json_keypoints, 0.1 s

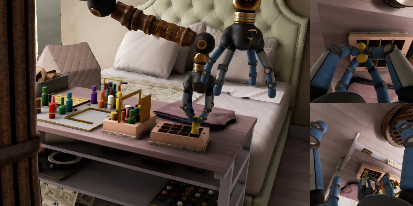R 414 -502 326, 0 0 -100, 0 100 0, 195, tips 0 -110 179, 109 0 179, 0 109 179, -109 0 179. L 597 -262 129, 0 0 -100, -93 36 0, 23, tips 0 22 178, 21 0 178, -1 -20 178, -21 0 178. Base. Camera -594 -1002 553, 76 60 -26, 63 -77 6
{"right": {"points": [414.4, -501.8, 445.9, 414.1, -609.4, 325.8, 414.2, -394.0, 326.0], "thumb": [0.0, -109.6, 178.9], "index": [109.4, 0.0, 179.0], "middle": [0.0, 109.4, 179.0], "ring": [-109.4, 0.0, 179.0]}, "left": {"points": [596.6, -262.8, 248.8, 576.8, -254.7, 128.8, 616.8, -269.9, 128.8], "thumb": [0.0, 22.2, 178.2], "index": [21.3, -0.2, 178.0], "middle": [-0.5, -20.2, 178.1], "ring": [-21.0, 0.2, 178.5]}, "base": [0.0, 0.0, 0.000]}

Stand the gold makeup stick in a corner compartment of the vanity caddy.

{"right": {"points": [414.3, -502.0, 445.9, 413.9, -609.5, 325.7, 414.0, -394.1, 326.0]}, "left": {"points": [596.4, -261.7, 246.0, 583.9, -256.5, 125.9, 610.3, -266.6, 126.1], "thumb": [0.0, 8.9, 171.1], "index": [1.4, -0.9, 167.1], "middle": [-0.4, -0.4, 167.1], "ring": [0.4, 1.4, 166.4]}, "base": [0.0, 0.1, 0.000]}
